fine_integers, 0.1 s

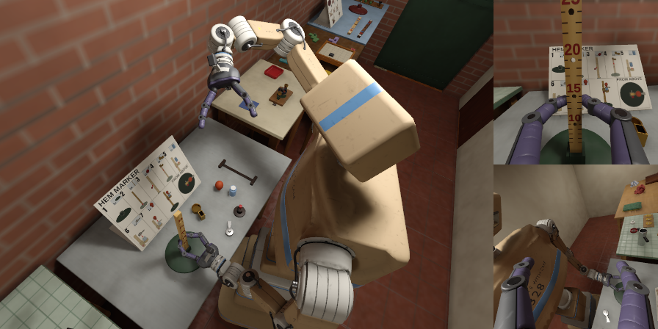R 325 -54 663, -35 85 -38, 89 17 -42, 126, tips 0 -74 146, 0 74 147. L 419 114 155, 94 -33 -1, -33 -94 1, 14, tips 0 14 145, 0 -17 146. Base. Camera 203 425 1121, 6 -60 -79, -96 -24 11
32461,-5403,66343,-14719,-13467,-4615,12610,0,-7441,14611,0,7364,14674,41886,11350,15485,20428,-3378,20252,1445,0,1402,14483,0,-1702,14594,0,0,0

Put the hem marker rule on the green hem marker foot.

32455,-5409,66348,-14723,-13470,-4612,12610,0,-7436,14613,0,7360,14675,41844,11384,14864,20447,-3373,20231,55,0,-1901,12477,0,3395,10497,3,6,0
